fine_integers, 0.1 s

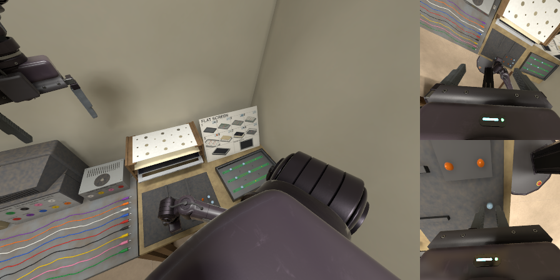R 342 -53 36, 0 0 -100, -93 37 0, 25. L 512 25 604, 0 0 -100, 0 -100 0, 110. Base. Head -43 47. Camera 114 -55 806, 50 -46 -73, -68 -73 0
34196,-5310,3635,-17560,25992,1,2453,51203,2497,60354,-31401,2,28,11000,0,0,0,-7476,8210

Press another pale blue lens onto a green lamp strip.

34191,-5300,3639,-17562,25993,-2,2453,51185,2482,60356,-31405,4,28,11000,-7,8,0,-7462,8209
